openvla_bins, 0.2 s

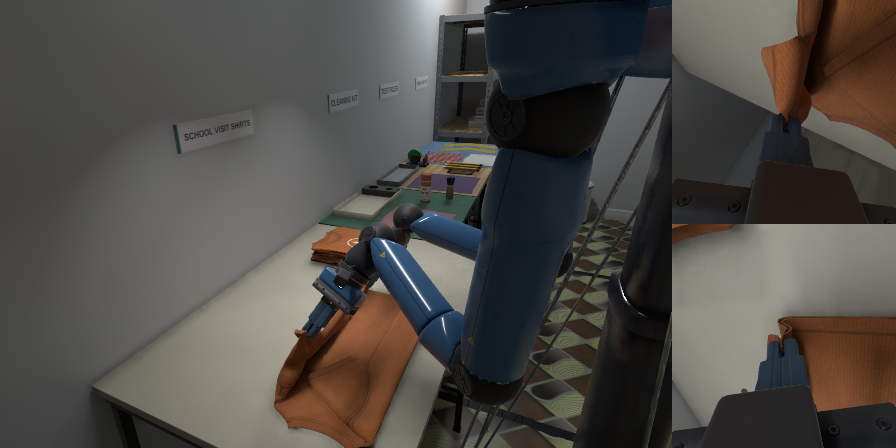R 94 156 1125, -38 76 52, 81 54 -20, 3. L -50 213 821, -59 80 1, 73 55 -40, 3. Base. Camera 619, -3 -93 -37

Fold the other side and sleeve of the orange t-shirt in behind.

131 130 127 131 126 134 14 135 133 126 134 118 127 0 128 128 128
